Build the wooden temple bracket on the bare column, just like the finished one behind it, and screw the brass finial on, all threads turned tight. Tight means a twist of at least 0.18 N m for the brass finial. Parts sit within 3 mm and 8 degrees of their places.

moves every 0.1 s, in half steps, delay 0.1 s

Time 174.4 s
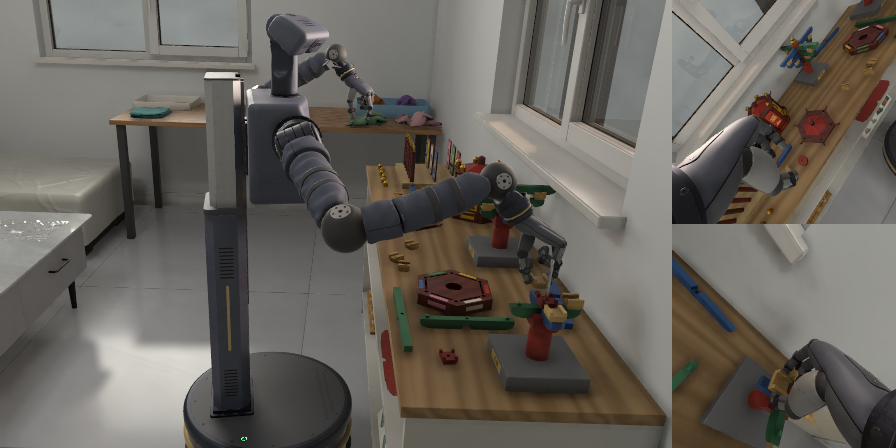C520 R605627526500598481600500499016t515524624i515566625m506545562r490542556l478541551e505601522 L521590762500600500409500542021t515478624i515428625m507456574r490460566l478461559e433581786

R501506502497500499500
R499512504495498498500
R499512504
R501510502
R500510500
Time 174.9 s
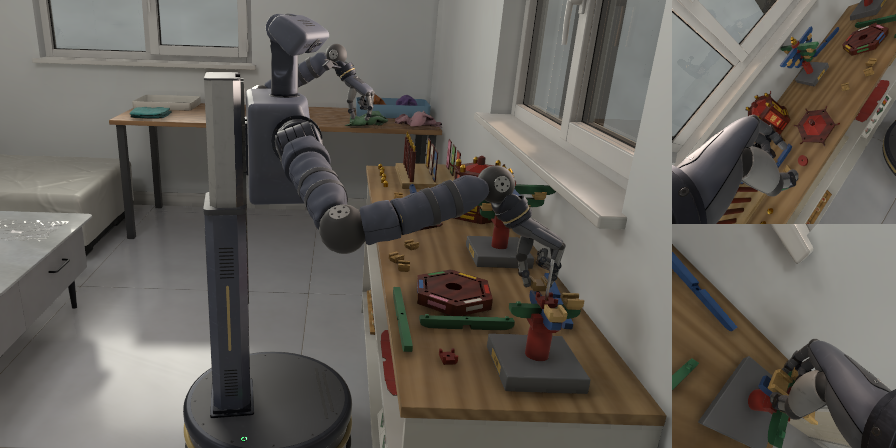C520 R605629526501598478600499500016t515524624i515566625m506545562r490542556l478541551e504602522 L521590762500600500409500542021t515478624i515428625m507456574r490460566l478461559e433581786

R500510500
R500508500
R498506501
hold
R500500500
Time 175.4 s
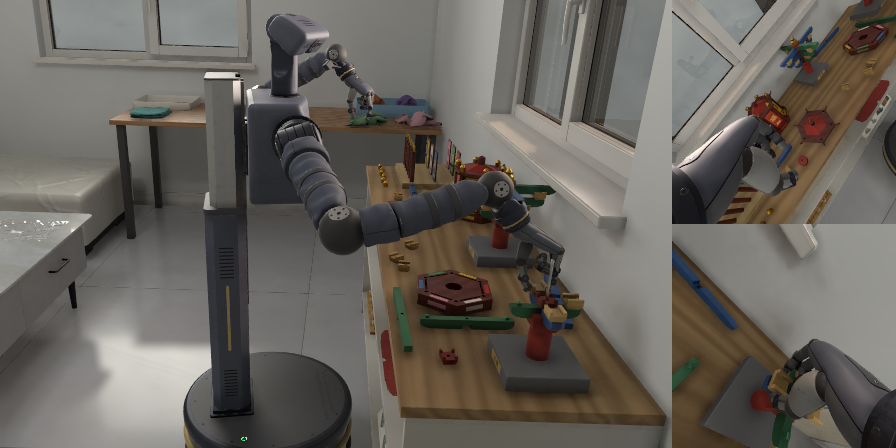C520 R605631526501598478600499500016t515524624i515566625m506545562r490542556l478541551e504602522 L521590762500600500409500542021t515478624i515428625m507456574r490460566l478461559e433581786

hold
hold
hold
R500500500t501506499i501495499
Rt500499500i500499500
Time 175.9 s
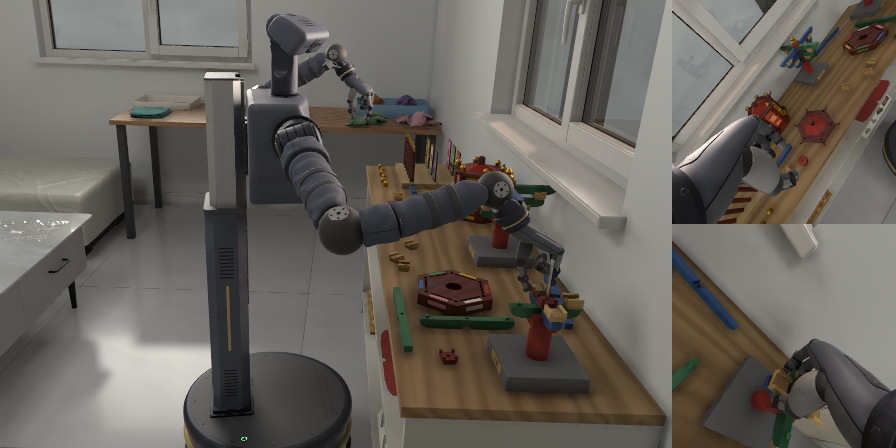C520 R605631526501598478600499500016t515524624i515566625m506545562r490542556l478541551e504602522 L521590762500600500409500542021t515478624i515428625m507456574r490460566l478461559e433581786

Rt500499500i500501500
Rt500497500i500503500
Rt500497500i500504500
R499496503t500493500i500509500m500499503r500499502l500499502
R499482517500494500500t500491500i500511500m500499507r500497503l501497503
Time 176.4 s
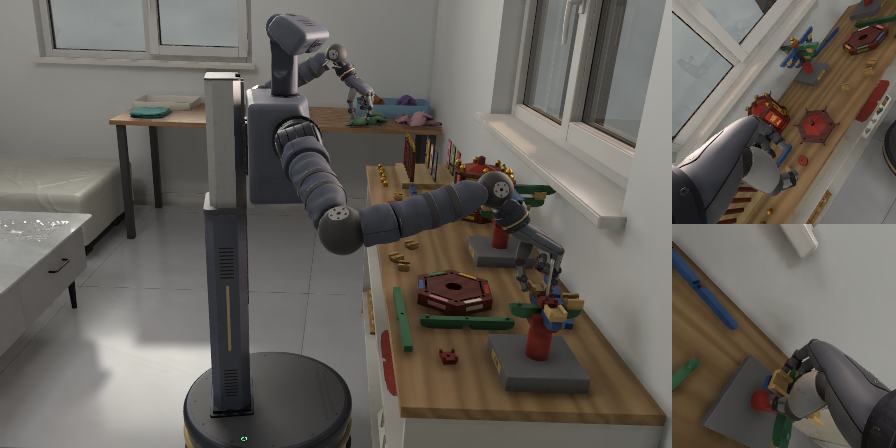C520 R605631526501598479600499500024t515519624i515572625m506544563r490542557l478541552e504602522 L521590762500600500409500542021t515478624i515428625m507456574r490460566l478461559e433581786

R500472538498486501500m500498507r500499506l500499505
R499490558498476501500m500500506r500500504l500499503
R499516570498466501500m500500505r500500503l500500502
R499532572498462501500i500501500r500500502l501500502
R500536570500464500500m500500502r500500502
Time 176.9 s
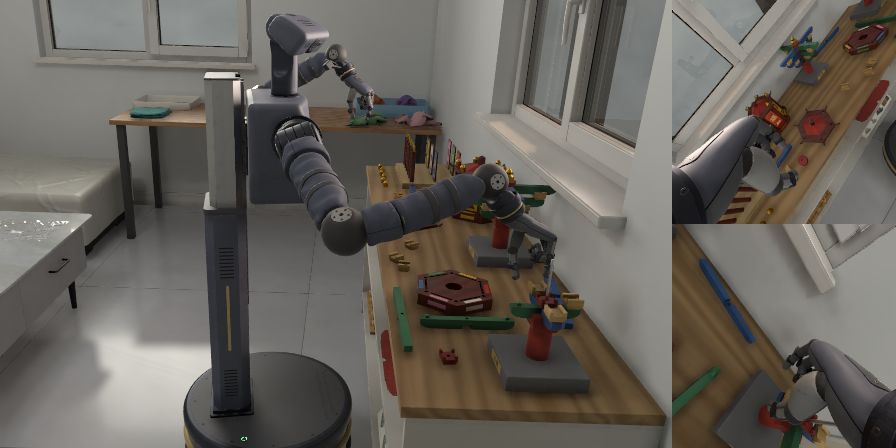C520 R605631542506597477597500525035t515512624i515581625m506543573r490540563l478539557e505604523 L521590762500600500409500542021t515478624i515428625m507456574r490460566l478461559e433581786

R498538568500464500500r500500502l501500502
R494540570499462498500r500500502l500500502
R488536572499462498500m500500501r500500502
R482532572500464500500
R477528569498464501500
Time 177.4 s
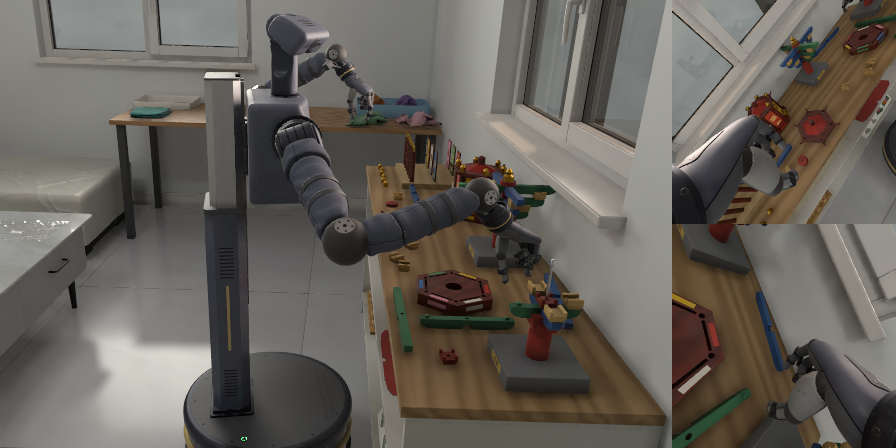C520 R603641561514597480583499556035t515512624i515581625m506543574r490540566l478539559e506610525 L521590762500600500409500542021t515478624i515428625m507456574r490460566l478461559e433581786

R473526570497464499500
R469522570499464498500
R466520567499462498500
R464516567500462500500
R461514566500464500500
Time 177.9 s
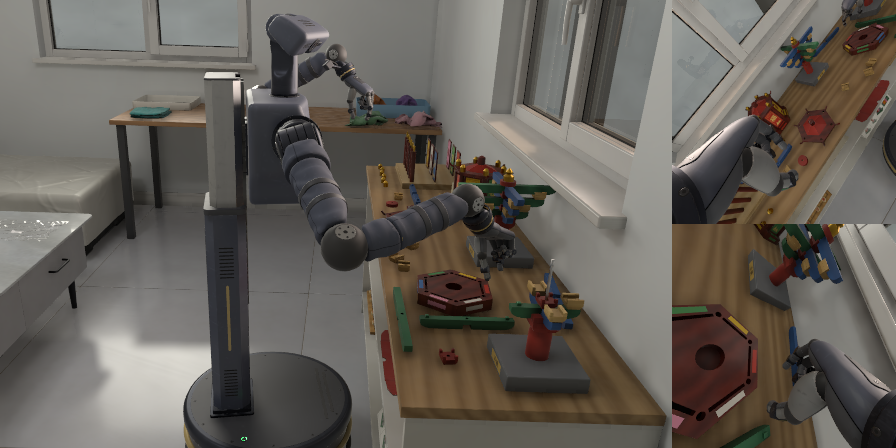C520 R594647580522596485558500582035t515512624i515581625m506543574r490540566l478539559e505614526 L521590762500600500409500542021t515478624i515428625m507456574r490460566l478461559e433581786

R459512565499464498500
R457512565499464498500
R454508564500464500500
R454506562500464500500
R452506563500462500500
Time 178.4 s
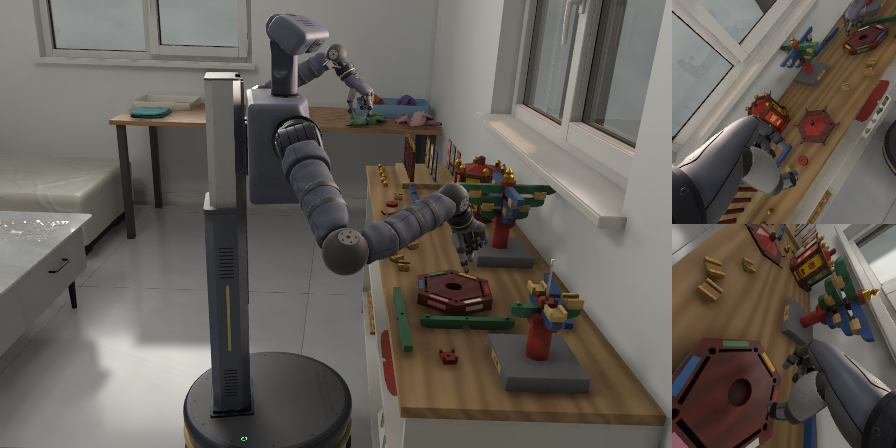C520 R582650599527596492527500596035t515512624i515581625m506543574r490540566l478539559e506617528 L521590762500600500409500542021t515478624i515428625m507456574r490460566l478461559e433581786

R452506563499462498500
R451504561501464497500
R451502561502464499500
R450504559500464500500
R451506561500464500500
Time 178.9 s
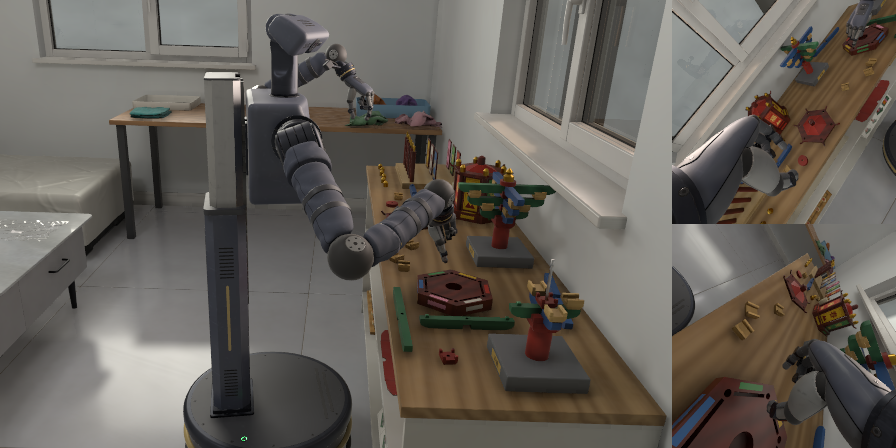C520 R569651616530595502492500600035t515512624i515581625m506543574r490540566l478539559e510622533 L521590762500600500409500542021t515478624i515428625m507456574r490460566l478461559e433581786

R451506561500464500500
R451506561501462497500
R450508559501462497500
R450508559502464499500e522532541
R453512560502464499500e522534545
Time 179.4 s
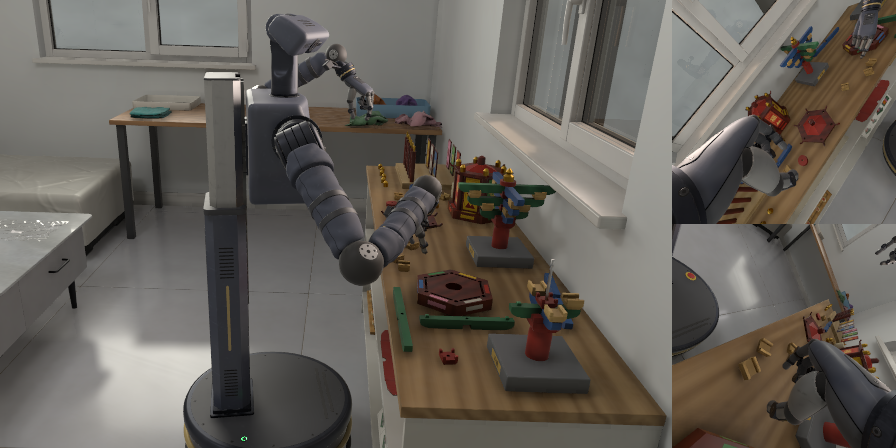C520 R555653633529595513458500591035t515512624i515581625m506543574r490540566l478539559e516629542 L521590762500600500409500542021t515478624i515428625m507456574r490460566l478461559e433581786

R454516558500464500500
R461524547500472500500
R470528536502482499500
R484518520502490499500
hold
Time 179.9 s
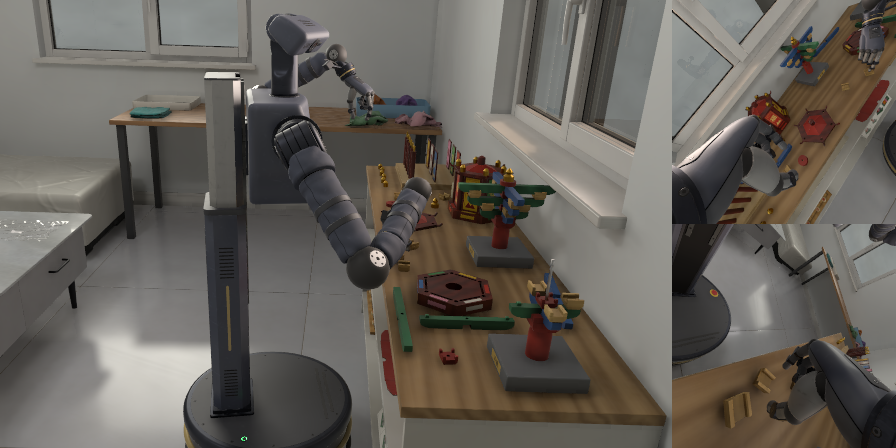C520 R546658645526595520438500579035t515512624i515581625m506543574r490540566l478539559e519636551 L521590762500600500409500542021t515478624i515428625m507456574r490460566l478461559e433581786

R500500500
hold
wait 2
R500514500t500505500i500495500
R498530501
R498538501t500505500i500495500
